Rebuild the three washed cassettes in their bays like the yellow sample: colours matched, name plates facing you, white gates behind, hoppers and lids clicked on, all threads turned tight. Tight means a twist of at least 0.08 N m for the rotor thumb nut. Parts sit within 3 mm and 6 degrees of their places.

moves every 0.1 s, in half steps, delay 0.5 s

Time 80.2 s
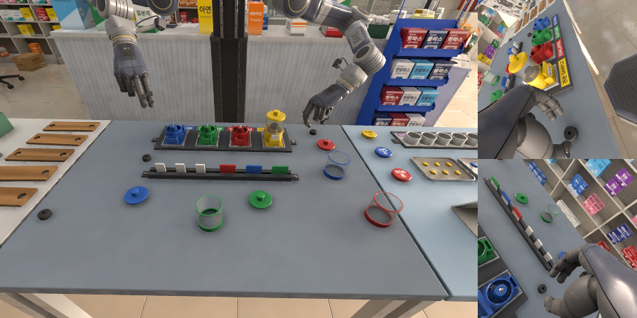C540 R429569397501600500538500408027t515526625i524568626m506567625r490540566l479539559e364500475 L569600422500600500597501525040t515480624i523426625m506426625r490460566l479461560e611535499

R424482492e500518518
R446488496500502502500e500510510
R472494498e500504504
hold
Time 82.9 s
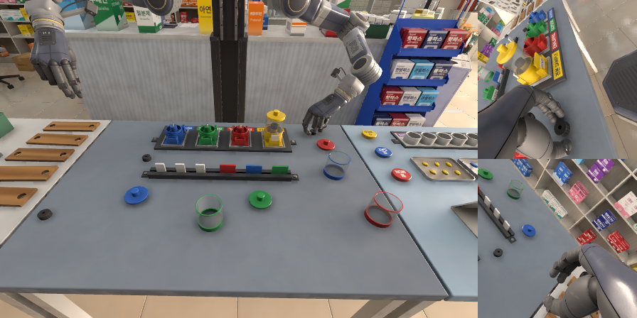C540 R393561392500600500533500406027t515526625i524568626m506567625r490540566l479539560e364506491 L570608422500600500597500525033t515477624i523429626m506429625r490460566l479461560e610540498

Li500501500m500501500r500500499
Lt501489497i499504498m500504498r500500498l500499498
Lt502481494i499508497m500507497r500500497l500500497
Lt502479493i499510497m500509496r500500497
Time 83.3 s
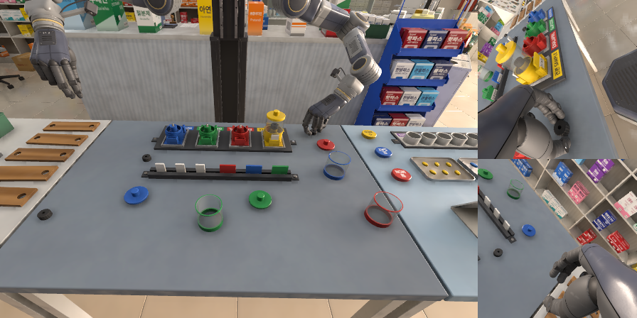C540 R393561392500600500533500406027t515526625i524568626m506567625r490540566l479539560e364506491 L570608422500600500597500525024t515473624i523434625m506434625r490460567l479461560e610539498

Li499510497m500510496r500500497l500500497
Li498511497r500500497
Lr500500497l501499498
Lr500500497l501499498
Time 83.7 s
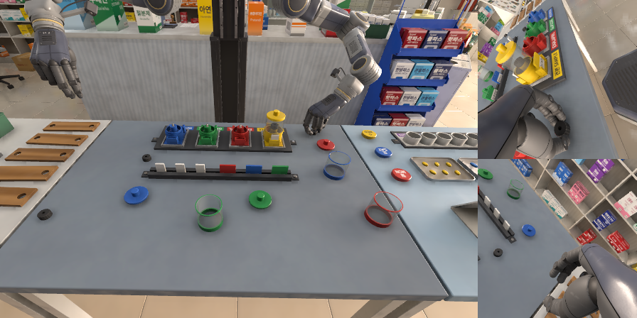C540 R393561392500600500533500406027t515526625i524568626m506567625r490540566l479539560e364506491 L570608422500600500597500525019t515470624i523436625m506436625r490460565l479461559e610539498

hold
L500494502i499510497r500499497l500500498
L498474500
L494452496500496502500l500499498e508476500
